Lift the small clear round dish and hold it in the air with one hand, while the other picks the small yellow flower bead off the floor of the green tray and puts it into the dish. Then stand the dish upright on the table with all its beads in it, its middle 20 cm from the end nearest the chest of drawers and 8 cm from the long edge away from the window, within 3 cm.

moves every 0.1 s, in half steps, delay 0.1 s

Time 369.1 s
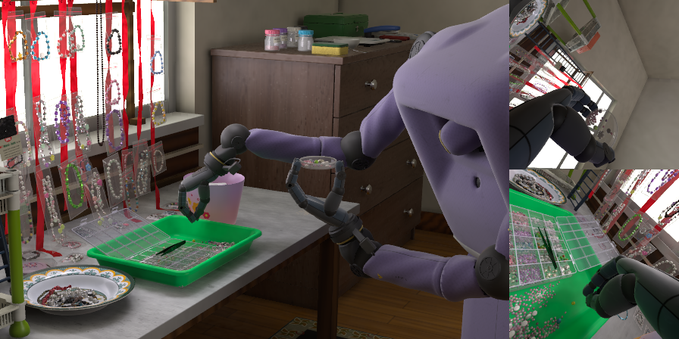C514 R468643723500600499400500492000t516536604i526544607m507544607e565606736 L532590623500400500600500494060t517498606i526422607m507422607e605621572

hold
hold
hold
hold
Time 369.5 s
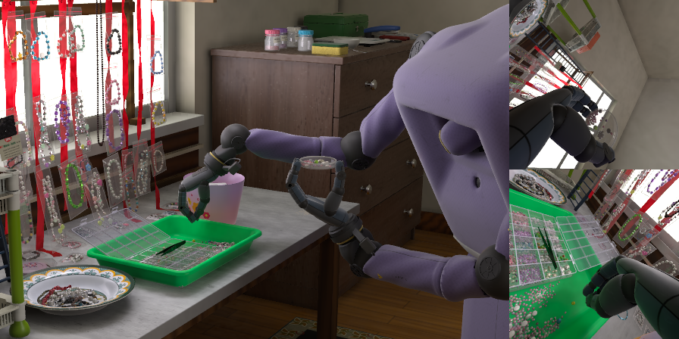C514 R468643723500600499400500492000t516536604i526544607m507544607e565606736 L532590623500400500600500494060t517498606i526422607m507422607e605621572

hold
hold
hold
hold
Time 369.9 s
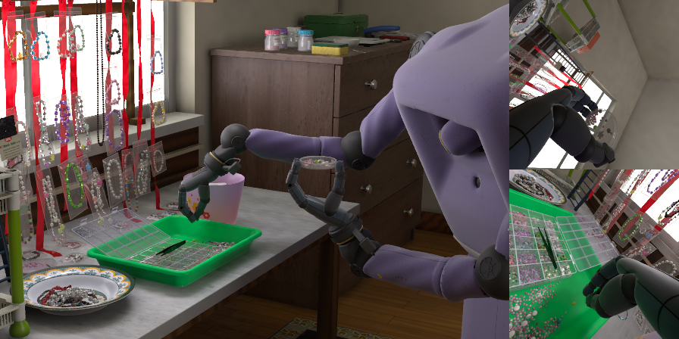C514 R468643723500600499400500492000t516536604i526544607m507544607e565606736 L532590623500400500600500494060t517498606i526422607m507422607e605621572

hold
hold
Rm500501500
hold
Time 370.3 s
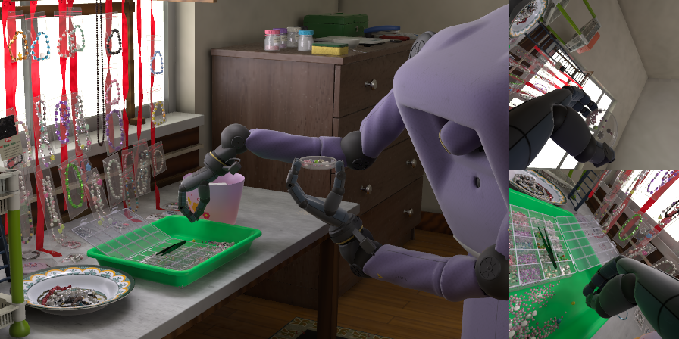C514 R468642723500600499400500492000t516536604i526544607m507544607e565606736 L532590623500400500600500494060t517498606i526422607m507422607e605621572

hold
hold
hold
hold
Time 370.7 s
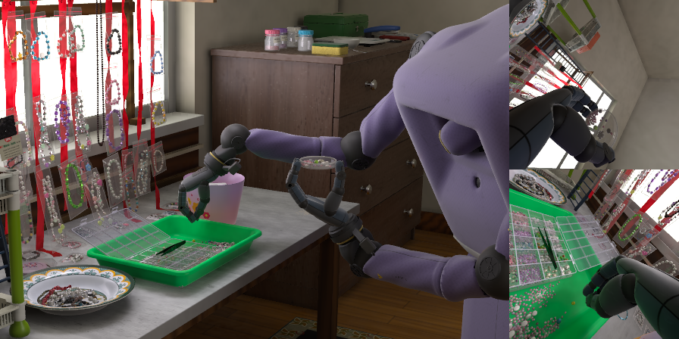C514 R468643723500600499400500492000t516536604i526544607m507544607e565606736 L532590623500400500600500494060t517498606i526422607m507422607e605621572

hold
hold
hold
hold
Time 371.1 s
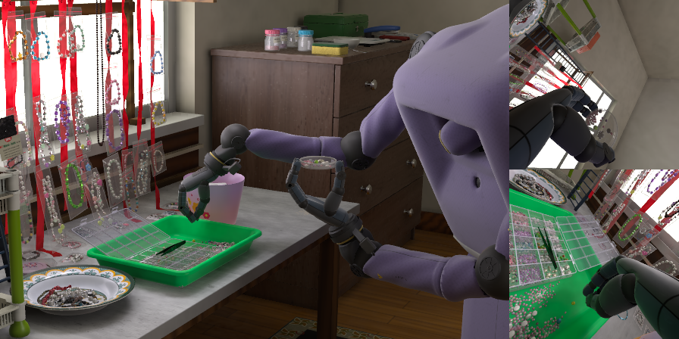C514 R468643723500600499400500492000t516536604i526544607m507544607e565606736 L532590623500400500600500494060t517498606i526422607m507422607e605621572

hold
hold
hold
hold
